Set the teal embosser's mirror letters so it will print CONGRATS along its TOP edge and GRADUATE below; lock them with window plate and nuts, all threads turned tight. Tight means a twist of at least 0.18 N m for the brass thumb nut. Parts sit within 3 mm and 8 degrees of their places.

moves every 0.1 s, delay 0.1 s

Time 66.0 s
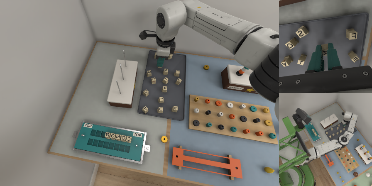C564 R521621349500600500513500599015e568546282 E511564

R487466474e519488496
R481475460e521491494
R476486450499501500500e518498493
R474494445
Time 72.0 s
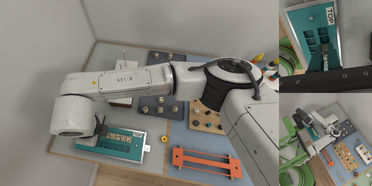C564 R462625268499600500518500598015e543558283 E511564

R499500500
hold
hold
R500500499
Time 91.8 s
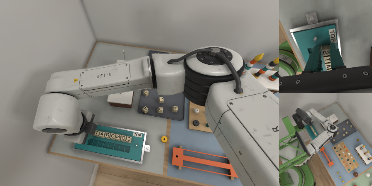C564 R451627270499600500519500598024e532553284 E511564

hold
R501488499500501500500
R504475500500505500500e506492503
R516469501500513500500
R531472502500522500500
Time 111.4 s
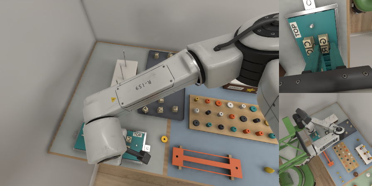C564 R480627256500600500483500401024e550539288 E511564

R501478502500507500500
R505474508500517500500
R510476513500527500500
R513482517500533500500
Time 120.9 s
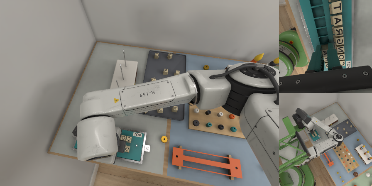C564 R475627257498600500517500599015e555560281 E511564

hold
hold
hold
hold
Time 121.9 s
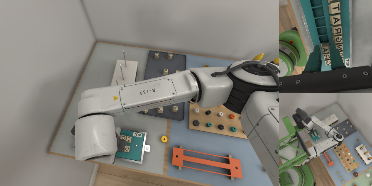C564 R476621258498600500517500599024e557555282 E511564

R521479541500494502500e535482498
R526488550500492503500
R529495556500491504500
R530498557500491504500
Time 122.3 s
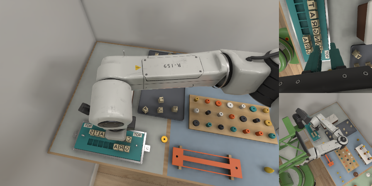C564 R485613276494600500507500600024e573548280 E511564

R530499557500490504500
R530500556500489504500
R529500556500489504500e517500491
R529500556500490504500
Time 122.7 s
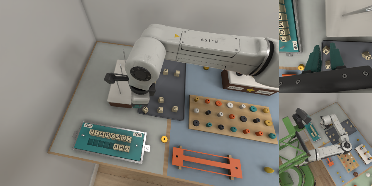C564 R498613300489599498492501600024e583546276 E511564

R529504554500491503500
R527508551501493503500
R521514540501494502500
R515520528500496501500
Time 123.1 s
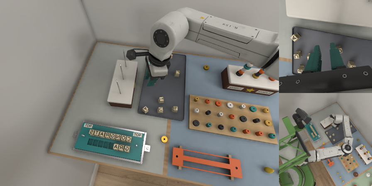C564 R510616323484599497480500598024e584547275 E511564

R507521515500497501500
R502516506
R500509500
hold
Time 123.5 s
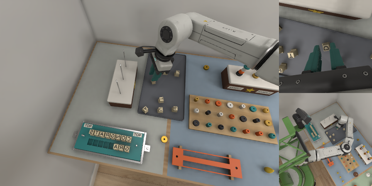C564 R513623329483598496476500597024e581551275 E511564

hold
R500499500
R500500500
R500506500500498500500
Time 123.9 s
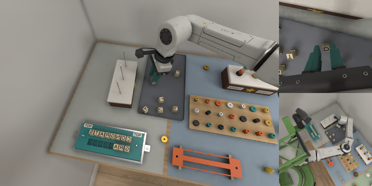C564 R513624329483598496476500597024e581551275 E511564

R500512500500496500500
R500513500
R500511500
hold
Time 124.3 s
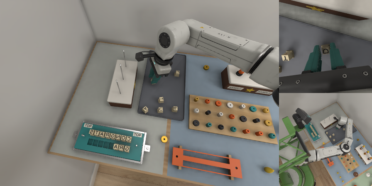C564 R513629329483598495473500596024e580553275 E511564

R500502500
hold
R500500500500500500484
hold
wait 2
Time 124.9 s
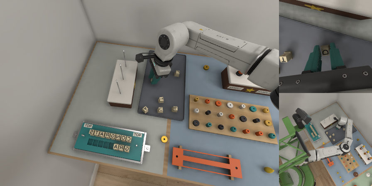C564 R513629329483598495473500596016e580553275 E511564

hold
hold
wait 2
R500488499
R500475499
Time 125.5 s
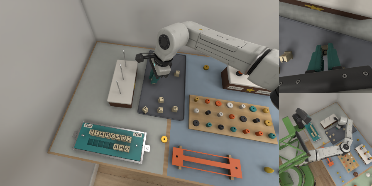C564 R513629329483598495473500596015e580553275 E511564

R497464494500501500500
R491461486500503500500
R482467471500505500500e509488499
R473478457499507500500
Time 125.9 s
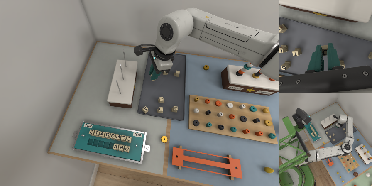C564 R510614325483599497476499597015e584545275 E511564

R468489449499509500500
R467495446500510500500
R466499444500511500500
R466499444499511500500e485509505
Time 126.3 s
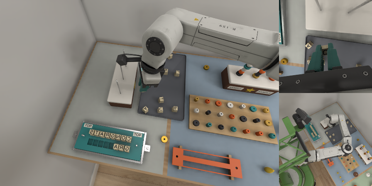C564 R497610303483599499489499599015e583545276 E511564

R465499445499511500500
R465500445500511500500
R466501445500510500500
R467503446499509500500
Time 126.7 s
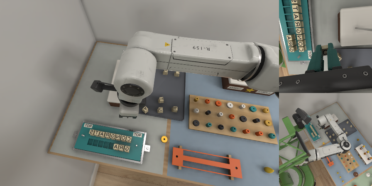C564 R482610279483599502505499600015e572549280 E511564

R470508451499508500500
R476514458500506500500e466521502
R486521473500504500500e480522497
R494526486e493518495
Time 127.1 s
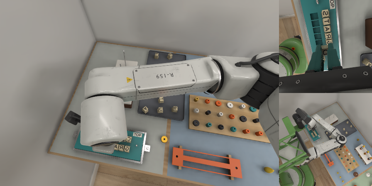C564 R470615260483599503516500599015e559557281 E511564

R499524495500501501500
R500518498
R501509500
hold
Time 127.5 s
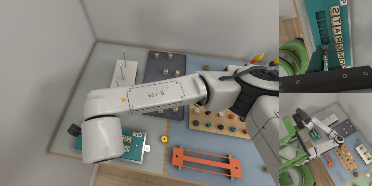C564 R470624258483598503517500599015e559561279 E511564

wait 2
R500500500
R500501500500501500500
R501502500
R501503500
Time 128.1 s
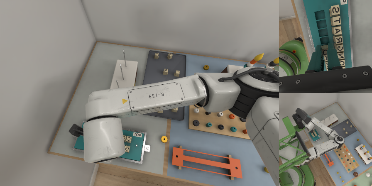C564 R470624258483598503518500598015e559562279 E511564

R500503500
R500502500
R500501500
hold
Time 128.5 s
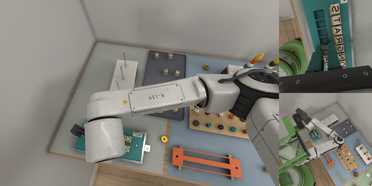C564 R470626258483598503518500598015e560562279 E511564

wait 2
R500501500
R500503500500500500510
R500503500500500500509
hold
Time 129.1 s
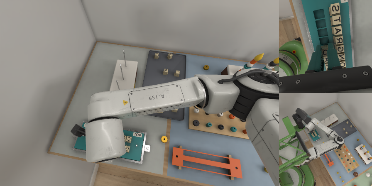C564 R470627258483598503518500598015e560563279 E511564

hold
hold
hold
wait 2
R500489500500501499500
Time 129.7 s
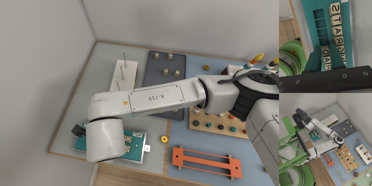C564 R470627258483598503518500598024e560563279 E511564

R502479501500502499500
R509474506500507499500
R517475513499513499500
R529480521499521497500
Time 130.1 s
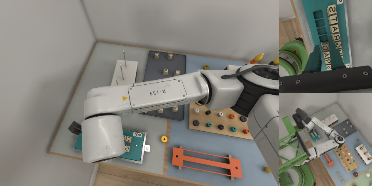C564 R473618260484599504525500597024e563558280 E511564

R537487528499527496500
R540493529498529497500
R539497528498530497500
R538499527497531496500
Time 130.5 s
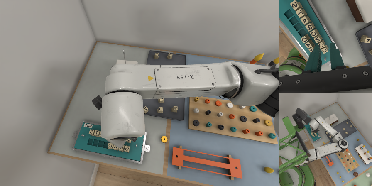C564 R488613271490599507560500580024e577556275 E511564

R536500526497531497500e526504484
R537501527497531497500e526505483
R538502527497530498500e524503483
R538505527497529498500e523504482
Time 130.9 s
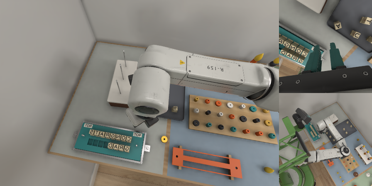C564 R504613283498600505590500544024e589557268 E511564

R536509526497526498500
R529515521497520499500
R521519515498515500500
R511518507499509500500
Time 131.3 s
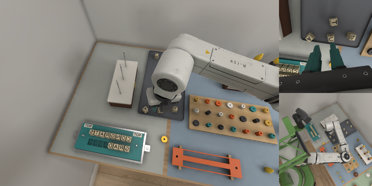C564 R518619292500600500599500511024e595561261 E511564

R504515502500505499500
R501508500
R500502500
hold
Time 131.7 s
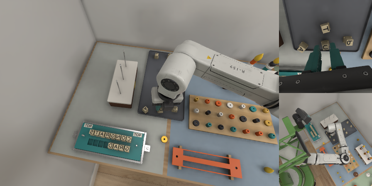C564 R520624294501600500600499504024e595562260 E511564

hold
R499506500500499501500
R499513500
R500515500
R500512500
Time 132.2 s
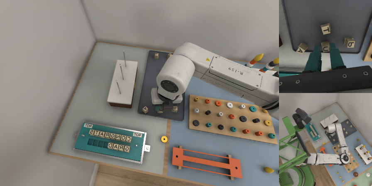C564 R519627294500600500600500505024e594564259 E511564

R500506500
hold
hold
R500500500500500500484
hold
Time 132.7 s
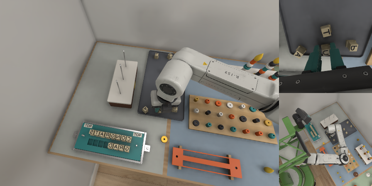C564 R519630294500600500600500505024e594565259 E511564

hold
hold
hold
hold
hold
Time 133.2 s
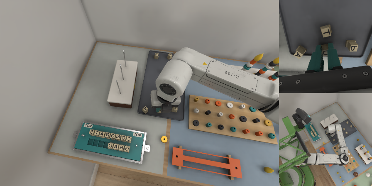C564 R519630294500600500600500505015e594565259 E511564

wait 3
R500489500
R499477499500499500500
R496467497500495500500
R491464494500490500500
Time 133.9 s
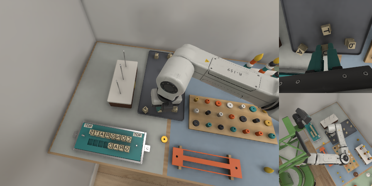C564 R519624294500600500600500507015e595561261 E511564

R479467487500484500500e489486517
R468476479500479500500
R460485474500474499500
R457492473500470500500
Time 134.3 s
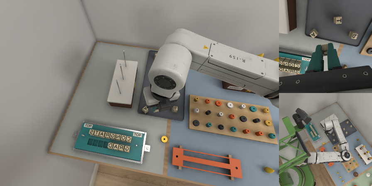C564 R509611287500600500595500532015e587555270 E511564

R456497473500468500500
R457499472499468500500
R457500472499469500500
R457500473500469501500
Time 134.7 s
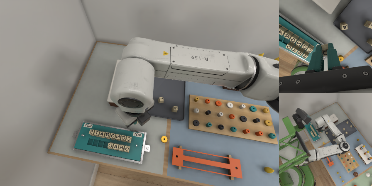C564 R490610275501600500570500572015e570553279 E511564

R456502473500469501500e452501513
R456504472500471500500
R461510474500476500500
R468515479500482501500
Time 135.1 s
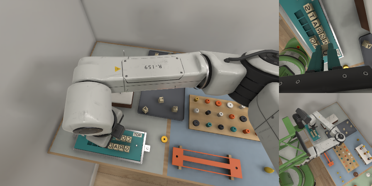C564 R471611264501600500532500595015e549553284 E511564

R481522486500489501500
R493526493500494500500
R499522498
R501516500500499501500
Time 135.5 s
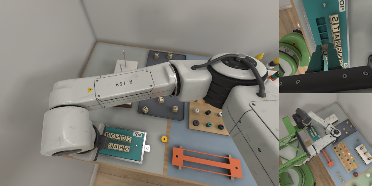C564 R465621259501600500518500598015e543558283 E511564

R501508500
R501502499500500500500
hold
R500500500
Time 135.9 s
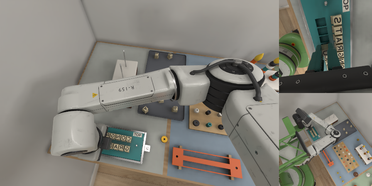C564 R465624259500600500517500598015e544559283 E511564

hold
R500501500
R500502500
R500503501
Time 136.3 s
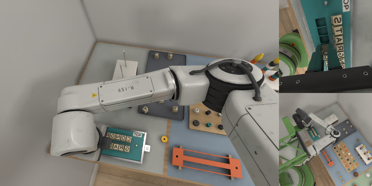C564 R465625259500600500517500598015e544559282 E511564

R500503501
R500503500
hold
R500502500
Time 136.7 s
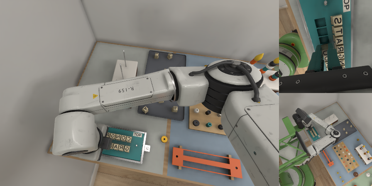C564 R465626259500600500517500598015e544559282 E511564

hold
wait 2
R500501500
R500502500500500500510
R500502500500500500509
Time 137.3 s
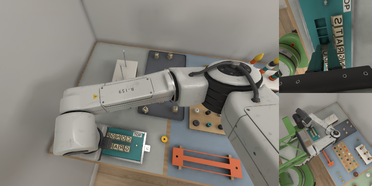C564 R465627259500600500518500598015e544560282 E511564

hold
hold
hold
hold
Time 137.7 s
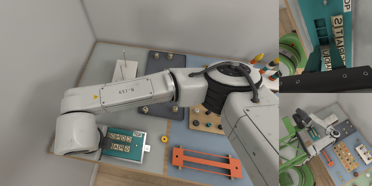C564 R465627259500600500518500598024e544560282 E511564

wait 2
R500488500500502500500
R502477501500506500500
R508473507500515500500e511494502
R515475513500524500500e520498499
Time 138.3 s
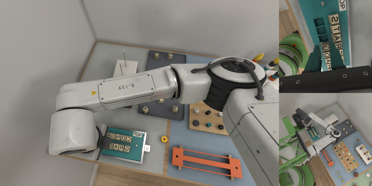C564 R466619260500600500528500596024e546557283 E511564

R520481518500530500500
R522489520500533500500
R522494520500534500500
R521496519500533500500
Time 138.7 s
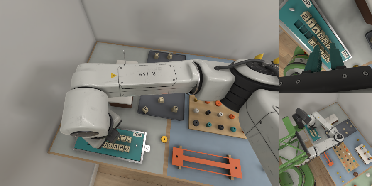C564 R474614267500600500564500577024e554558282 E511564

R520498518500533499500
R520499517500534499500
R520500517500534500500e520511489
R520500517500533500500e519512488
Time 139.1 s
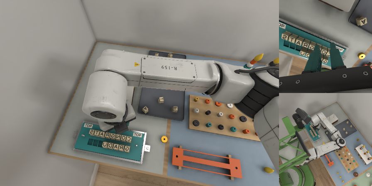C564 R484613276500600500595500530024e566562277 E511564

R519500517500533500500e517507490
R519500517500534500500e518494496
R520501518500534499500e518494496
R521502519500533499500
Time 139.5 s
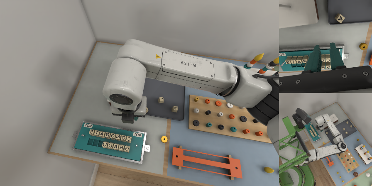C564 R492614283500600500598500481024e574562274 E511564

R522505519500533500500
R522508520500533500500
R521513518500530500500
R517518515500526500500
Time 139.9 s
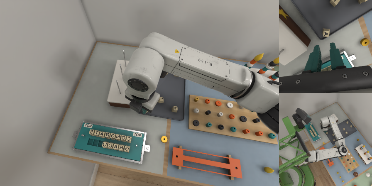C564 R501617291500600499578500438024e581566268 E511564

R511518510501518500500
R504515504501510500500
R501508501
R500503500500501499500
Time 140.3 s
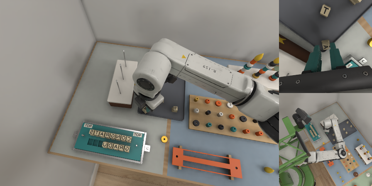C564 R504624294500600500566500425024e582570265 E511564

hold
hold
R500507499500499500500
R500513499
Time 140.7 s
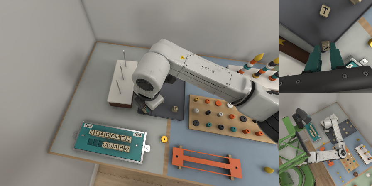C564 R504625294500600500566500425024e582570265 E511564

R500514499
R500511500
R500507500
hold
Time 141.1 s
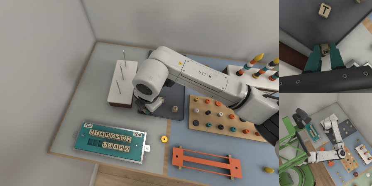C564 R504630294500600500566500425024e581572264 E511564

hold
R500499499500500500484
hold
hold
hold
